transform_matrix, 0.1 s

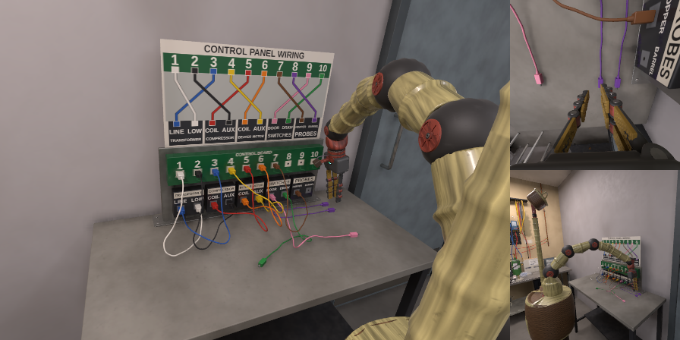R 764 -256 87, 2 -21 -98, 100 9 0, 25. Base. Camera -115 371 612, 87 -28 -40, -27 -96 8
matrix: -0.091 0.996 0.023 0.764 0.974 0.093 -0.206 -0.256 -0.208 0.003 -0.978 0.087; gripper: 0.025
base: 0.000 0.000 0.000

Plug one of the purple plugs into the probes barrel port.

matrix: -0.048 0.999 0.020 0.775 0.975 0.051 -0.217 -0.254 -0.218 0.009 -0.976 0.071
